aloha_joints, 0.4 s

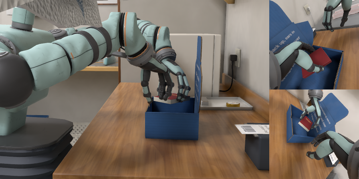R joints 64 74 -32 121 106 -78 37, 499 -179 132, 6 6 -100, 71 70 8, 29, tips 13 18 104, 18 60 105, 4 60 105. L joints 106 48 -83 100 100 -51 64, 530 -40 110, -18 -26 -95, -82 58 0, 57, tips 13 -6 104, 18 -75 106, 4 -76 105. Torso joints 179. Base. Camera 546 -1027 298, -12 98 -17, 99 12 0
[1.856, 0.845, -1.442, 1.742, 1.743, -0.894, 1.116, 0.70, 0.013, -0.006, 0.104, 0.018, -0.075, 0.106, 0.004, -0.076, 0.105, 1.122, 1.298, -0.564, 2.104, 1.847, -1.360, 0.654, 0.36, 0.013, 0.018, 0.104, 0.018, 0.060, 0.105, 0.004, 0.060, 0.105, 0.179, 0.000, 0.000, 0.000]

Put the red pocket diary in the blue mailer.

[1.765, 0.805, -1.472, 1.734, 1.596, -0.826, 1.141, 0.52, 0.014, -0.027, 0.102, 0.017, -0.061, 0.105, 0.004, -0.069, 0.105, 1.122, 1.298, -0.564, 2.104, 1.847, -1.360, 0.654, 0.37, 0.013, 0.018, 0.104, 0.018, 0.060, 0.105, 0.004, 0.061, 0.105, 0.179, 0.000, 0.000, 0.000]
